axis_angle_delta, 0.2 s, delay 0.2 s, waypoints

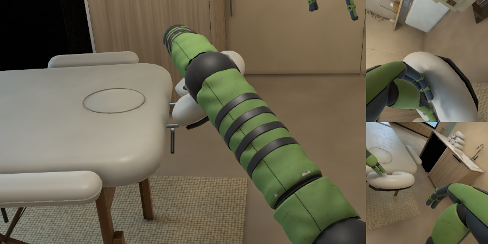R 612 -381 1021, 0 0 -100, 100 0 0, 118, tips 15 -28 141, 23 110 144, 6 110 144. L 867 -79 821, 57 -2 -82, 8 100 3, 26, tips 15 -20 147, 23 -62 143, 6 -62 144. Camera -295 747 1483, 73 -49 -48, -59 -80 -8

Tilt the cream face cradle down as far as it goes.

right position: 0.0 0.0 0.0; rotation: -0.64 -0.75 -0.15 0.1
left position: -1.2 -1.6 -1.0; rotation: 0.74 -0.33 -0.59 0.8; gripper: 2.7; thumb: 0.0 0.0 0.0; middle: 0.0 0.0 0.0
